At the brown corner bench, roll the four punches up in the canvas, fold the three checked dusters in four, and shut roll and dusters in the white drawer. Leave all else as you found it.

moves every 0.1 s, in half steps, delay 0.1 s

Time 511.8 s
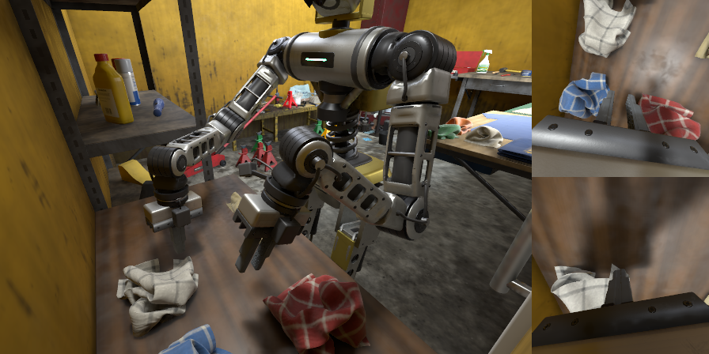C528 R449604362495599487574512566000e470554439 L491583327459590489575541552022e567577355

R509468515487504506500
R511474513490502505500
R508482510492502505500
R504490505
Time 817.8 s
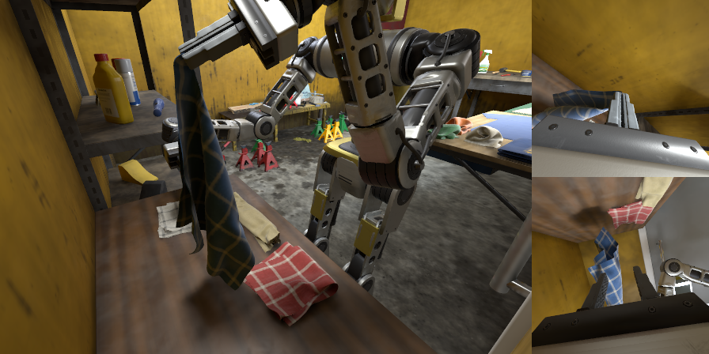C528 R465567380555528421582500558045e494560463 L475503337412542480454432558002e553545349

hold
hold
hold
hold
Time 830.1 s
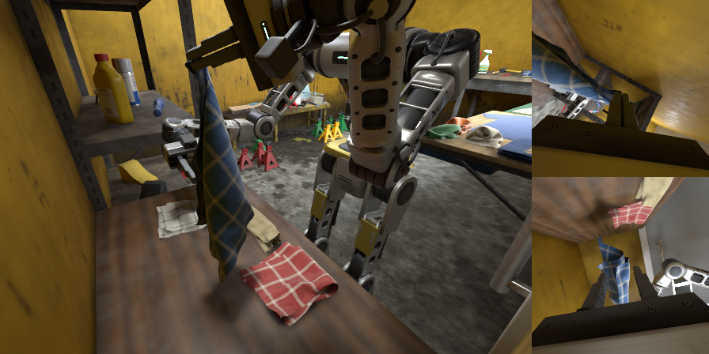C528 R465567380555528421582500558045e494560463 L477503340413528540467406493002e550546353

L500500500485506505500
L502500501486504503500
L502500501491502504500
L500498500495502501500
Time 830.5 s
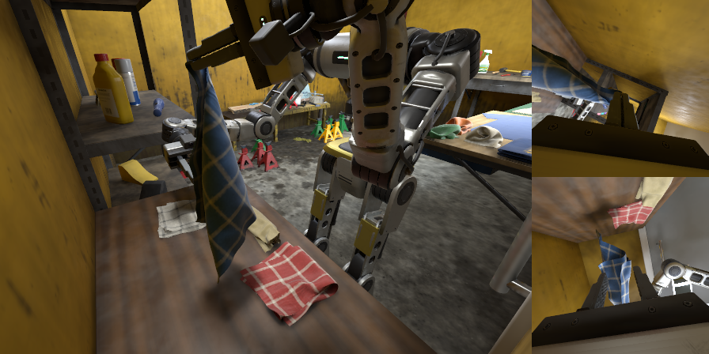C528 R465567380555528421582500558045e494560463 L477503340413530540470405504002e550545352

hold
L500500500500500500500
hold
hold
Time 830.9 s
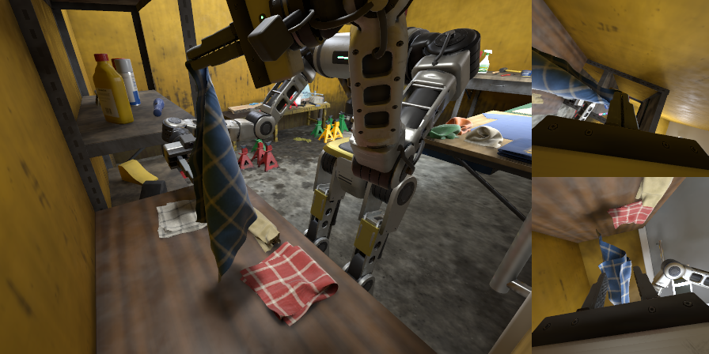C528 R465567380555528421582500558045e494560463 L477503340413530540470405506002e551545352

hold
hold
hold
hold
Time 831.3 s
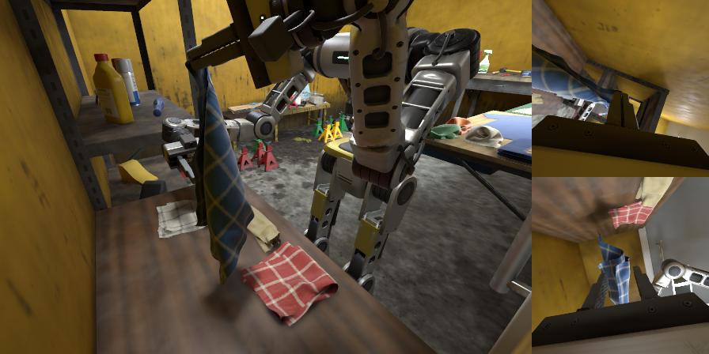C528 R465567380555528421582500558045e494560463 L477503340413530540470405506002e551545352

hold
hold
hold
hold
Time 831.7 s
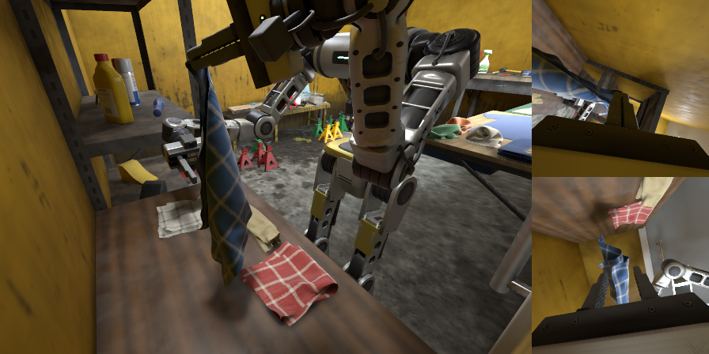C528 R465567380555528421582500558045e494560463 L477503340413530540470405506002e551545352

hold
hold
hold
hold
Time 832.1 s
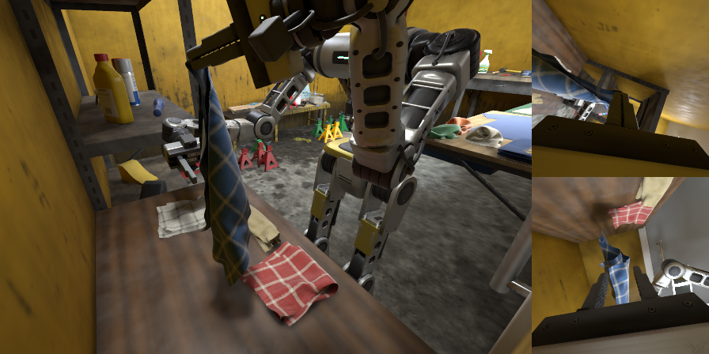C528 R465567380555528421582500558045e494560463 L477503340413530540470405506002e551545352

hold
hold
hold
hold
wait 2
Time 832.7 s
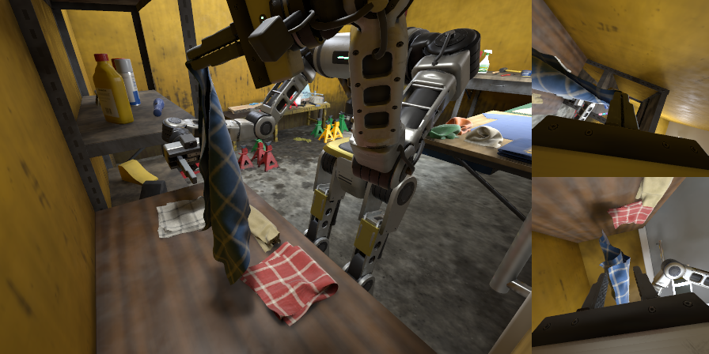C528 R465567380555528421582500558045e494560463 L477503340413530540470405506002e551545352

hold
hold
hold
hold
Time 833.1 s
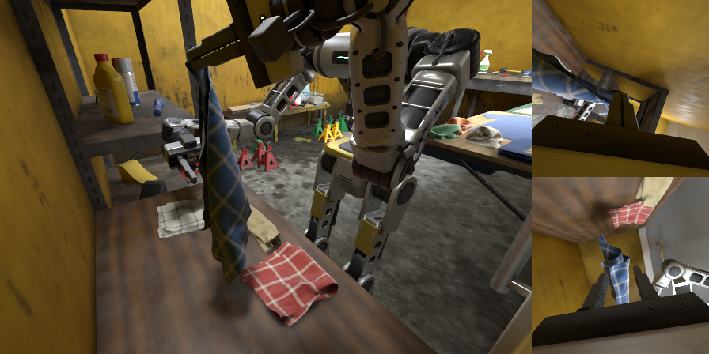C528 R465567380555528421582500558045e494560463 L477503340413530540470405506002e551545352

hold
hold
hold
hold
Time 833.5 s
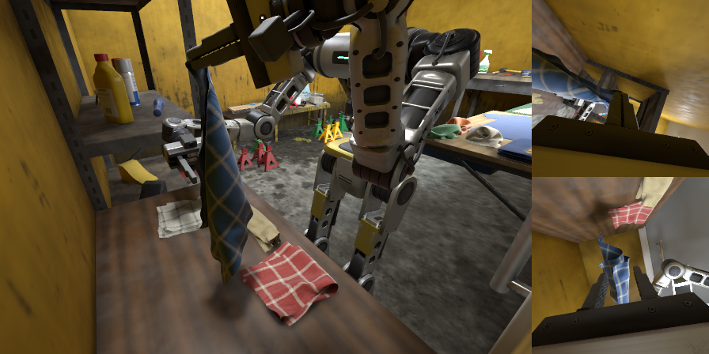C528 R465567380555528421582500558045e494560463 L477503340413530540470405506002e551545352

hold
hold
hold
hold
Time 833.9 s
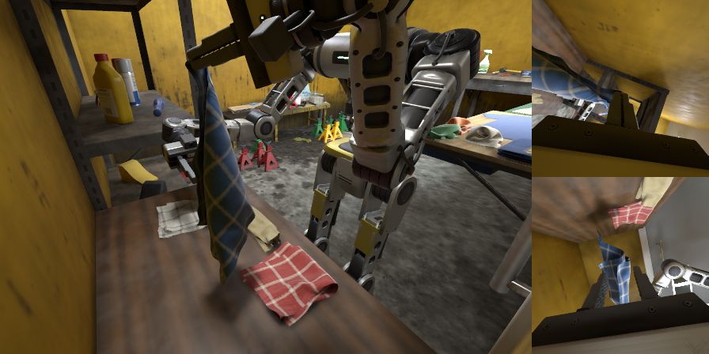C528 R465567380555528421582500558045e494560463 L477503340413530540470405506002e551545352

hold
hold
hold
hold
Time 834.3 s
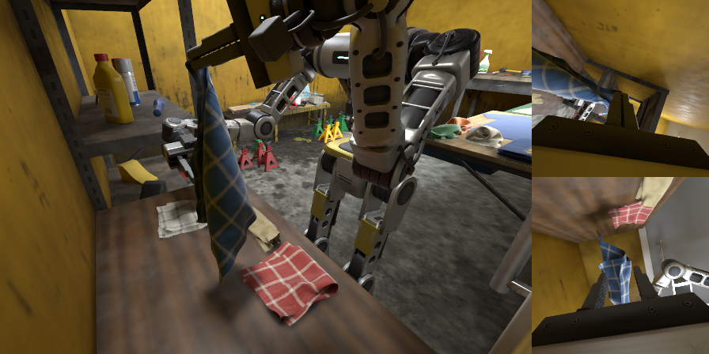C528 R465567380555528421582500558045e494560463 L477503340413530540470405506002e551545352

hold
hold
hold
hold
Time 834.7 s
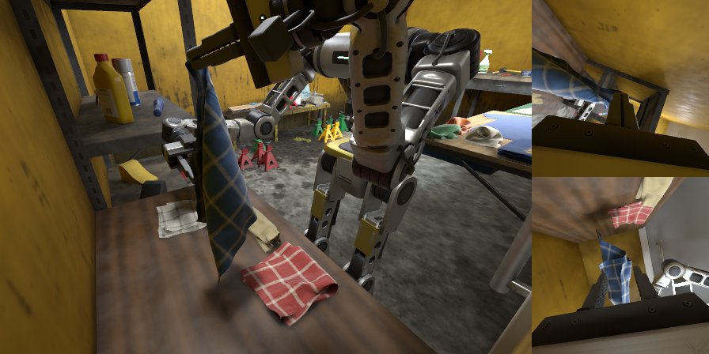C528 R465567380555528421582500558045e494560463 L477503340413530540470405506002e551545352

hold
R507498488498500496500
R515496476494498494500
R522496464490496494500
R527494456488496493500
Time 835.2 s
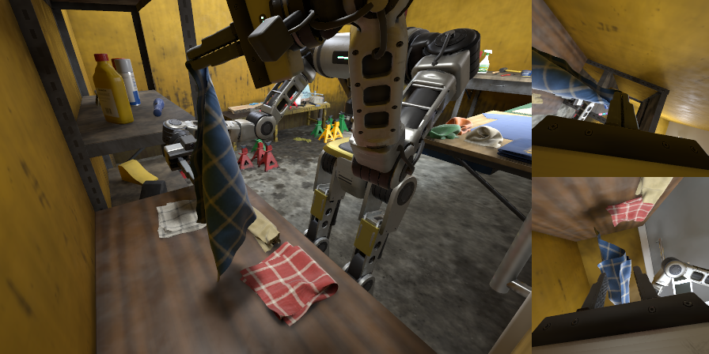C528 R466566378556525421581499558045e494560462 L477503340413530540470405506002e551545352

R530494455487496490500
R527494460487496490500
R525496464489496491500
R521496466491498495497
